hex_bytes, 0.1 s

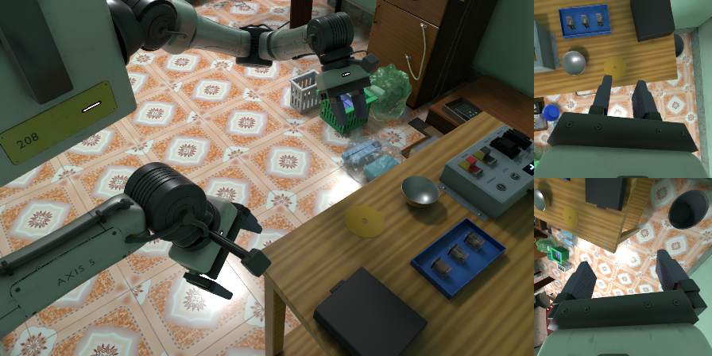R -50 535 326, 39 91 12, -40 29 -87, 94. L 176 566 683, 29 76 -58, -93 8 -35, 34. Base. Camera 849, 0 74 67, 100 0 0

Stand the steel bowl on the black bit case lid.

80080080080080080000078A7238B184A81D732B4A800800800
